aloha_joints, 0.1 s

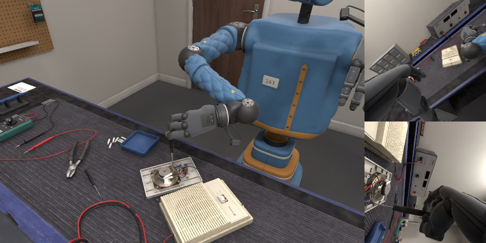R joints 95 10 -101 78 12 -114 42, 652 -187 147, 13 -93 -35, 95 1 31, 0, tips 17 34 108, 25 55 109, 6 45 63, -14 43 56. L joints 115 51 -67 125 85 -103 71, 439 202 280, 0 0 -100, -100 0 0, 96, tips 17 13 122, 29 -106 123, 6 -107 125, -18 -107 121. Torso joints 328. Camera 1105 159 548, -69 -46 -55, -55 83 0
[2.002, 0.884, -1.170, 2.177, 1.481, -1.806, 1.241, 1.00, 0.017, 0.013, 0.122, 0.029, -0.106, 0.123, 0.006, -0.107, 0.125, -0.018, -0.107, 0.121, 1.661, 0.172, -1.759, 1.366, 0.203, -1.992, 0.733, 0.00, 0.017, 0.034, 0.108, 0.025, 0.055, 0.109, 0.006, 0.045, 0.063, -0.014, 0.043, 0.056, 0.328]

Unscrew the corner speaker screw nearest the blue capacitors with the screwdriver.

[2.002, 0.884, -1.170, 2.177, 1.481, -1.806, 1.241, 1.00, 0.017, 0.013, 0.122, 0.029, -0.106, 0.123, 0.006, -0.107, 0.125, -0.018, -0.107, 0.121, 1.662, 0.166, -1.757, 1.348, 0.203, -1.980, 0.729, 0.00, 0.019, 0.040, 0.105, 0.024, 0.049, 0.105, 0.006, 0.045, 0.063, -0.013, 0.043, 0.056, 0.328]
